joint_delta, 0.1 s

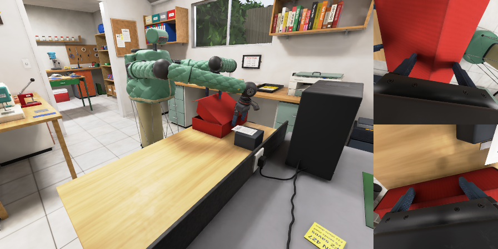R joints 97 17 -112 60 113 -85 38, 963 -90 62, -21 0 -98, 0 -100 0, 110. L joints 91 21 -84 96 93 -97 -14, 758 -73 190, -3 0 -100, -100 -1 3, 90. Torso joints 568. Base. Camera 1409 -1026 468, -63 67 -39, 73 68 -2

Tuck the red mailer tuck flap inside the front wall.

L499503496511476513505500 B500500500
